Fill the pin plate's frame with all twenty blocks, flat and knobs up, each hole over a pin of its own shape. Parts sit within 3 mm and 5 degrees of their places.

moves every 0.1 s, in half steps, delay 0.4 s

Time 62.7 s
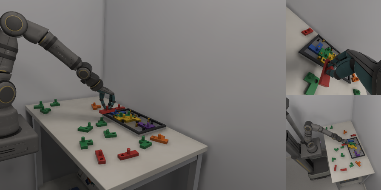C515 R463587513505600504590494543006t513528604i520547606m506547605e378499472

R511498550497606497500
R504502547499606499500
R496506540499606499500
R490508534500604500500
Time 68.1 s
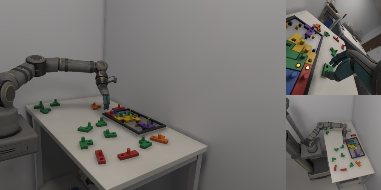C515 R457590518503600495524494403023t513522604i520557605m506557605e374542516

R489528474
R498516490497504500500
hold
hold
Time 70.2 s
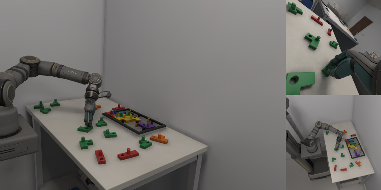C515 R445603494499600492492492401006t513530604i520547606m505549606e368544517

R506416500500494500500
R517422502500484500500
R540442507500460500500
R567462512500434500500
R587480517500412500500e501478490
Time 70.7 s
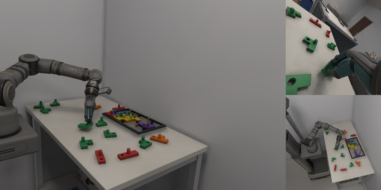C515 R445596494499600493492493401006t513529604i520547606m505549606e368542516

R599492519500400500500
R603498518499394499500
R603500518499392499500
R603500518501392499500
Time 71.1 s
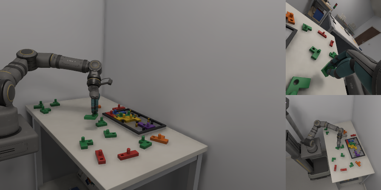C515 R455586496501600493524493403006t513529604i520547606m505549606e367535514

R601502516501394499500
R600502515501396499500
R596502514501398499500
R590498514503402497500
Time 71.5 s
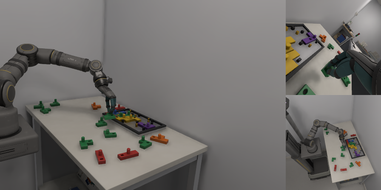C515 R470586499504600494571493430006t513529604i520547606m505549606e369530511

R586494513503406497500
R583490513504410496500
R583490513504412496500
R583492513504410498500
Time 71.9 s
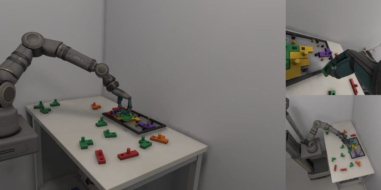C515 R486587502505600497599495484006t513529604i520547606m505549606e382517499

R584496511504410498500
R575506509506418500500
R560516506507434498500
R538522502504456498500
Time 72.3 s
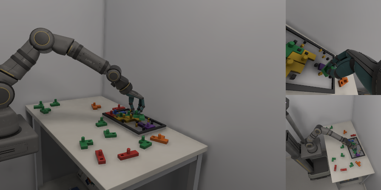C515 R500587505506600500593494536006t513529604i520547606m505549606e401512479

R520522502504476498500
hold
Rt500506498m500496498
hold
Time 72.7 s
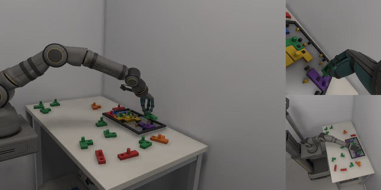C515 R512589507505600504568494573006t513529604i520547606m505549606e418524467

hold
hold
hold
R500500500
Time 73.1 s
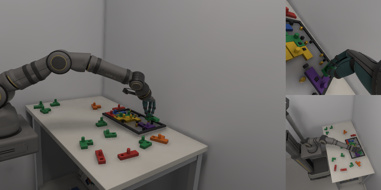C515 R514591507505600506563492578006t513529604i520547606m505549606e422529466

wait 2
R499508501497498494500
R496516502495498490500e493488510
R496522502494498492500e495492509
R497522500e499498507
R500518500
R500518500
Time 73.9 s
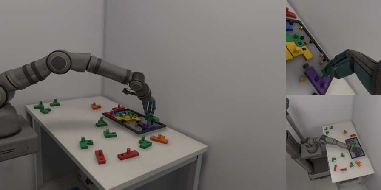C515 R514591507506600505563492578006t513529604i520547606m506548605e422529466

R501516501
R501518501
R501518501
R500518500
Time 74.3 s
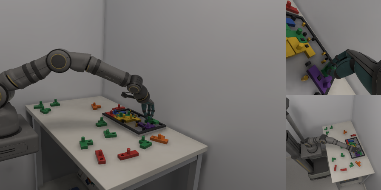C515 R513595507510600503562492578006t513529604i520547606m506548605e422528467

R500512500
hold
R500502500
hold
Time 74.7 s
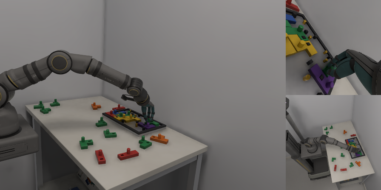C515 R514598507509600503562492578006t513529604i520547606m506548605e423530467

hold
R500500500t500503499i500498499m500498499
R500498500t500499500i500500501m500500501
Ri500501500m500501500
Rt500499500i500502500m500502500
Rt500498500i500503499m500502499
Rt500497500i500503500m500503500
Rt500496500i500504500m500504500
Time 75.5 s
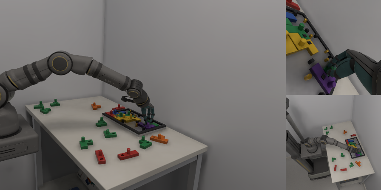C515 R514600507510600503562492578008t513528605i521547606m506549606e423530467

Rt500498500i500505500
R500496500t500501500i500503500m500501500
R500478500t500497500i500505500m500504500
R500456497t500497500m500503500
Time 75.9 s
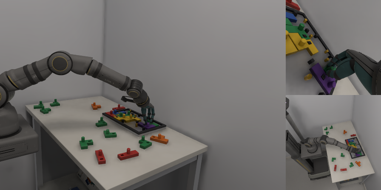C515 R514600507510600503562492578013t513526605i520550606m506552605e423530467

R507446477500512500500
R517452448501528501500
R535474399504556504500
R548492360506578505500
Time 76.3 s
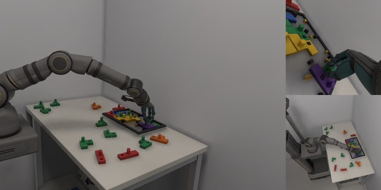C515 R514598507509600503562492578019t512524605i520555606m506555606e423530467

R552510350506584505500
R546526366506574503500
R532534408503552500500
R519532447500530500500
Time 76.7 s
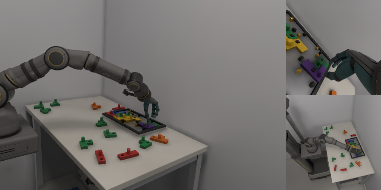C515 R519591493508600502580492559023t512521605i520557606m506557606e420526465

R507522477500514500500
hold
hold
hold
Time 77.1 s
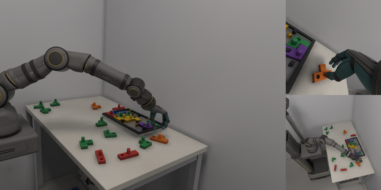C515 R525595476508600503595492529023t512521605i520557606m506557606e422527464

hold
R501516501t500506500i500495500m500495500
R500530503i500494500m500494500
R501534501t500506500i499494500m500494500
R501526501t500505500i499494500m500494500
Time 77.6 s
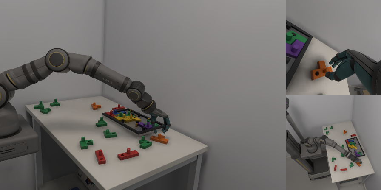C515 R525597474508600502597492525023t512521605i520557606m506557606e422529464

Rt500505500i500494500m500494500
Rt500505500i500494500m500494500
Rt500500499i500493499m500499499
Rt501505498i499497499m499496498
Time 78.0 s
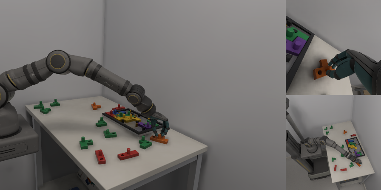C515 R525602474508600502597492525010t512528605i520550606m506550606e424531464

Rt501509497m499495497
Rt501508498m500496498
Rt501506499i500499499m500497499
hold
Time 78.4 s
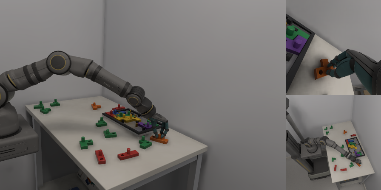C515 R526603474508600502597492525007t512528605i521546606m506548606e424531464

R500482500
R500450500i499498499
R499422504
R495414512
R485428535499506501500
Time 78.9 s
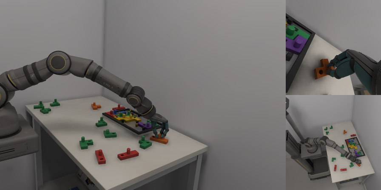C515 R525603474508600502596492525006t513529605i520546606m505548606e424531464

R470450572499514501500
R457472607500522500500
R447488630500528500500
R443496640500530500500e439504615
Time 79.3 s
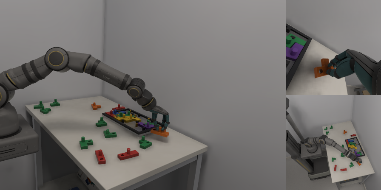C515 R525593475508600502596492525006t513529605i520547605m505548606e421527465

R442498644500530500500
R442498644500530500500t499505498
R440500643500530500500
R446506632500528500500
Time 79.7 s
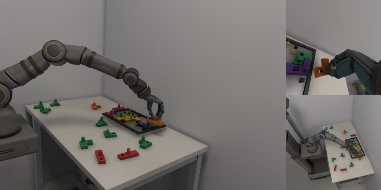C515 R519586490508600501599492515006t513529605i520547605m505548606e414522477

R453518611500524500500
R469524579500518500500
R482524546t500507498m500496498
R492518520
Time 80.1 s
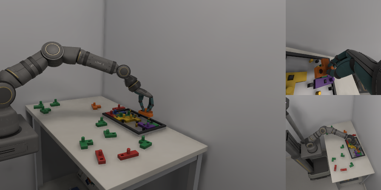C515 R509586514507600500600493497006t513529605i520547605m505548606e404527495

Rt500505499
hold
hold
hold
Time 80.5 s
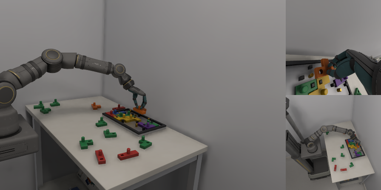C515 R502590531507600499599493485006t512529604i520547605m505548606e400535504

hold
hold
hold
R501498499
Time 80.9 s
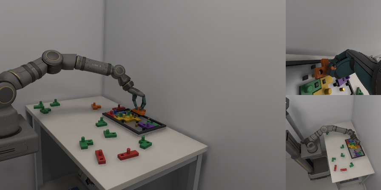C515 R502591531507600499599493485006t512528605i520547605m506548606e399535504

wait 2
R503508497499498501500
R503516497497496503500
R504522498496496502500
R504520498
R501518499
R501516499
R499516499
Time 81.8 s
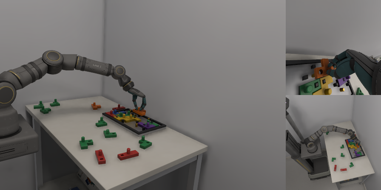C515 R502592531507600499599493486006t512528605i520547605m506548606e400536504

R499518499
R500518500
R500518500
R500512500
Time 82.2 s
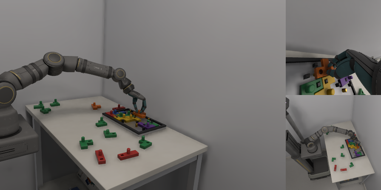C515 R502596531507600497599493487006t512528605i520547605m506548606e401538504

hold
hold
R501500499
hold
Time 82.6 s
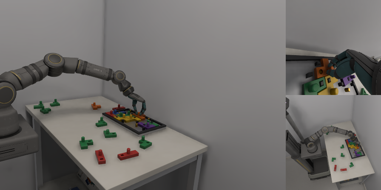C515 R502599531507600497599493487006t512528605i520547605m506548606e401539505

hold
R501498499t500503499i500499500m500498499
R501496499t500501500i500501500m500500501
Rt500499500m500501500
